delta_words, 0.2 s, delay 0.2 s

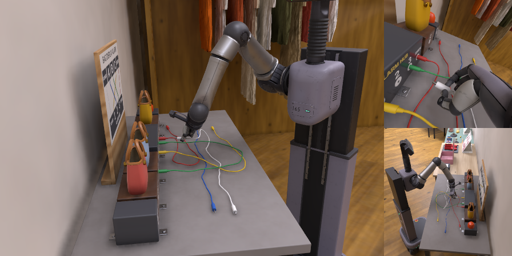R -57 493 1195, -44 89 10, 20 -1 98, 2, tips 14 28 90, 16 46 92, 6 38 53, -8 36 47. Base. Camera 562, -1 35 94, 100 4 0

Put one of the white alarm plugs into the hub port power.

R left 35 down 28 near 92 ccw 16 close 2t502511494i502489493m500500500r500500500
